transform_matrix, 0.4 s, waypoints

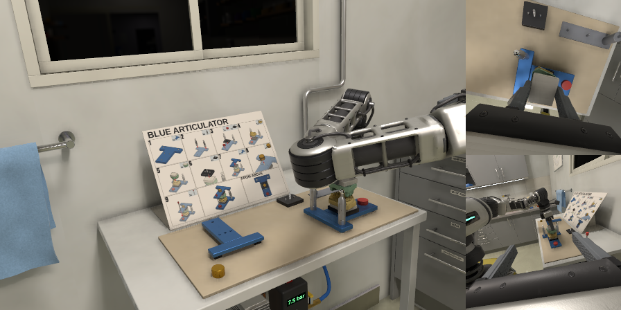R 342 -116 270, 0 99 -15, 100 1 6, 110. L 382 257 123, 18 3 -98, 11 -99 -1, 47. Base. Camera -372 860 474, 90 -34 -28, -38 -92 -8
right matrix: -0.059 0.998 -0.003 0.342 0.146 0.012 0.989 -0.116 0.987 0.058 -0.147 0.270; gripper: 0.110
left matrix: 0.978 0.113 0.175 0.382 0.110 -0.994 0.029 0.257 0.178 -0.009 -0.984 0.123; gripper: 0.047
base: 0.000 0.000 0.000

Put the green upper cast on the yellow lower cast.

right matrix: -0.059 0.998 -0.003 0.342 0.146 0.012 0.989 -0.116 0.988 0.058 -0.146 0.270
left matrix: 0.977 0.113 0.179 0.382 0.110 -0.994 0.026 0.257 0.181 -0.005 -0.984 0.118; gripper: 0.037
